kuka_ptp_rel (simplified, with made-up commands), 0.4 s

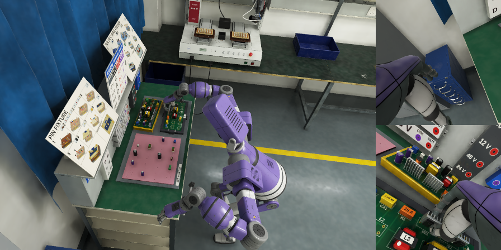R joints 113 85 -77 90 83 -56 10, 535 -492 71, -2 0 -100, 100 -5 -2, 12, tips 15 32 124, 24 58 125, 7 59 125, -10 44 55. L joints 77 104 -23 129 -96 74 -131, 420 380 197, 0 0 -100, -97 -26 0, 96, tips 15 12 123, 21 -106 124, 4 -106 125, -13 -107 122. Torso joints 302. Base. Camera 373 950 1480, 1 -68 -73, -100 -7 6

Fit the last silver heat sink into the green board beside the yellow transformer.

R: PTP_REL {A1 -0.60, A2 -1.20, A3 -0.17, A4 -1.24, A5 -0.45, A6 -0.69, A7 0.54}
R: GRIP(0.0)
R: SET_thumb({thumb_x 1.1, thumb_y 1.1, thumb_z 0.0})
L: PTP_REL {A1 0.05, A2 0.06, A3 -0.05, A4 0.03, A5 0.03, A6 -0.05, A7 0.00}
